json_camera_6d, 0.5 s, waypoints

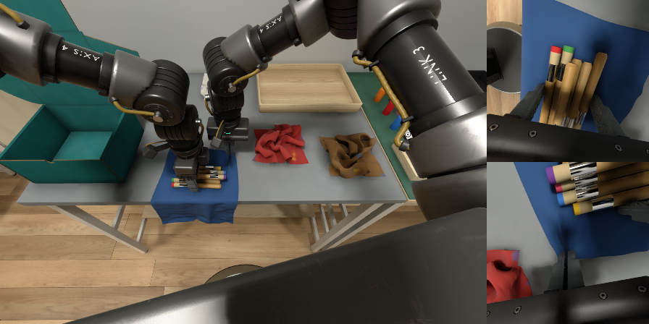R -41 -36 636, 0 57 82, -100 -3 1, 3. L -133 39 581, 0 57 82, 4 -82 57, 73. Base. Head -14 55. Camera 515, 0 -57 -82
{"right": {"position": [-0.041, -0.036, 0.636], "rotation": [-0.029, 0.818, -0.574, -1.000, -0.025, 0.015], "gripper": 0.003}, "left": {"position": [-0.133, 0.039, 0.581], "rotation": [-0.999, -0.029, 0.020, 0.035, -0.818, 0.574], "gripper": 0.073}, "base": [0.000, 0.000, 0.000], "head": [-0.243, 0.961]}

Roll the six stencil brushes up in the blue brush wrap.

{"right": {"position": [-0.041, -0.035, 0.638], "rotation": [-0.030, 0.818, -0.575, -1.000, -0.026, 0.015], "gripper": 0.005}, "left": {"position": [-0.132, 0.038, 0.582], "rotation": [-0.999, -0.027, 0.029, 0.039, -0.818, 0.574], "gripper": 0.071}, "base": [0.000, 0.000, 0.000], "head": [-0.243, 0.961]}
